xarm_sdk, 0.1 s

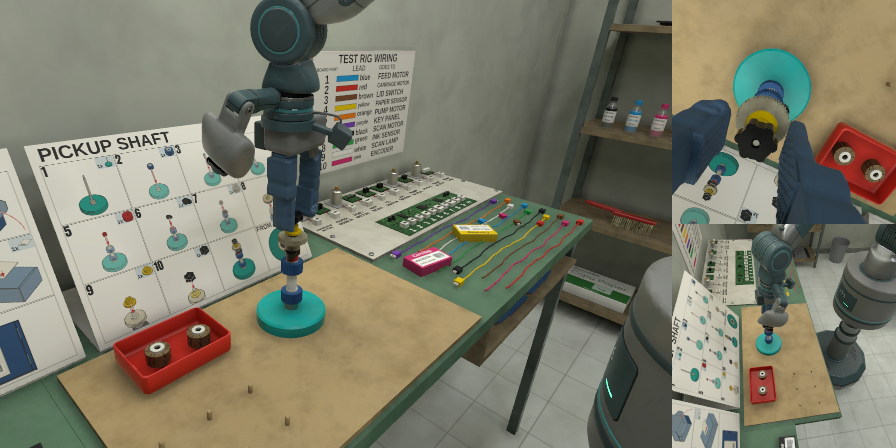R 622 151 985, 1 0 -100, 2 100 0, 38. Base. Camera 283 630 1248, 43 -80 -41, -87 -50 6
arm.set_servo_cartesian([621.9, 151.3, 985.2, -179.8, 0.5, 178.8])
arm.set_gripper_position(360)
base.move(0.0, 0.0, 0.0)

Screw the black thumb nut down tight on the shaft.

arm.set_servo_cartesian([613.1, 148.9, 985.4, -179.8, 0.5, 207.8])
base.move(0.1, 0.1, 0.0)
